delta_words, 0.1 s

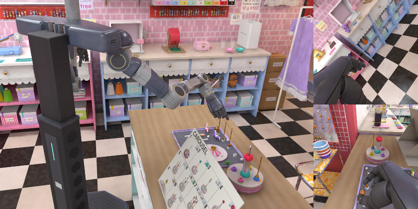R 392 699 1291, 59 81 3, 5 0 -100, 14, tips 15 27 125, 15 67 125, 6 44 74, -10 40 66, -21 39 60. L -469 569 1752, 0 100 -1, -16 0 -99, 96, tips 15 12 123, 21 -106 124, 4 -106 125, -13 -107 122, -28 -104 102. Base. Camera 858, 1 44 90, 100 -3 0

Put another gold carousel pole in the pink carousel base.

R down 23 near 5 tipaway 0 close 1t500499500i500500500m500500500r500500500l500500500 L down 1 tipaway 0 B500500500
